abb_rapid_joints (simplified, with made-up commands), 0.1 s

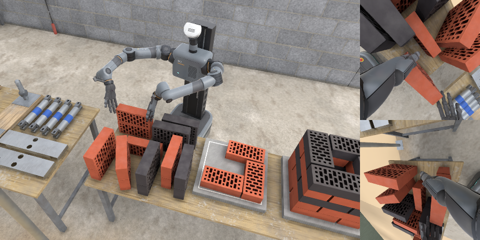R joints 71 69 -64 61 -47 60 -70, 736 -233 318, 49 87 -5, 10 -12 -99, 27, tips 58 103 74, 33 140 100, 6 153 102, -23 156 79. L joints 106 46 -100 70 -48 51 -46, 669 -73 299, 27 -90 -35, -8 -38 92, 33, tips 58 -103 74, 33 -143 96, 6 -163 86, -23 -154 82. Torso joints 431. Base. Camera 1647 684 1455, -63 -30 -72, -47 88 5
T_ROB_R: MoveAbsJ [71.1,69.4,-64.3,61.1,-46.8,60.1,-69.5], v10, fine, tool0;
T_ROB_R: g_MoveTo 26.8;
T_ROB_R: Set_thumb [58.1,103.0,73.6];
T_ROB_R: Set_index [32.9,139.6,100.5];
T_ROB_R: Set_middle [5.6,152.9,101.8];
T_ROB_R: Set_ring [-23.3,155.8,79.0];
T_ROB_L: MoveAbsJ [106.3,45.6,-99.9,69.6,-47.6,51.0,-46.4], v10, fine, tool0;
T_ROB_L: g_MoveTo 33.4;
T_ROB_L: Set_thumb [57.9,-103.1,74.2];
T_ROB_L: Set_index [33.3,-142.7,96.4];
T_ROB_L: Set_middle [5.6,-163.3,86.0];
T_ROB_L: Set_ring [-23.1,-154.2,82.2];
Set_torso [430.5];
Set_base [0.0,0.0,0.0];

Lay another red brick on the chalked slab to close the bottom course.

T_ROB_R: MoveAbsJ [70.7,69.1,-63.5,63.2,-44.6,59.1,-65.1], v150, fine, tool0;
T_ROB_R: g_MoveTo 27.0;
T_ROB_R: Set_thumb [58.2,102.9,73.6];
T_ROB_R: Set_index [32.9,142.9,96.2];
T_ROB_R: Set_ring [-21.8,143.2,98.2];
T_ROB_L: MoveAbsJ [105.6,46.0,-98.3,71.0,-46.6,48.0,-45.6], v100, fine, tool0;
T_ROB_L: g_MoveTo 18.4;
T_ROB_L: Set_thumb [58.3,-102.9,73.6];
T_ROB_L: Set_index [33.0,-142.4,96.7];
T_ROB_L: Set_middle [5.6,-152.2,102.3];
T_ROB_L: Set_ring [-21.5,-141.2,100.7];
Set_base [-0.1,0.0,0.0];
